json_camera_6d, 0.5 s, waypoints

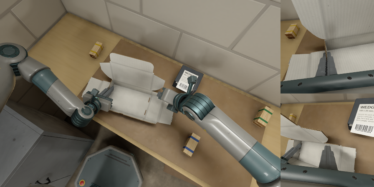R 94 6 679, -31 -14 94, 85 40 34, 0. L -160 -27 793, 26 -45 85, 94 30 -13, 2. Base. Camera 764, -1 -36 -93
{"right": {"position": [0.094, 0.006, 0.679], "rotation": [0.422, -0.907, 0.005, 0.852, 0.398, 0.340], "gripper": 0.000}, "left": {"position": [-0.160, -0.027, 0.793], "rotation": [0.202, -0.839, -0.505, 0.944, 0.304, -0.128], "gripper": 0.002}, "base": [0.000, 0.000, 0.000]}

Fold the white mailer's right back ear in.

{"right": {"position": [0.148, -0.013, 0.737], "rotation": [0.292, -0.895, 0.337, 0.762, 0.431, 0.484], "gripper": 0.000}, "left": {"position": [-0.160, -0.024, 0.798], "rotation": [0.205, -0.843, -0.498, 0.942, 0.308, -0.133], "gripper": 0.003}, "base": [0.000, 0.000, 0.000]}
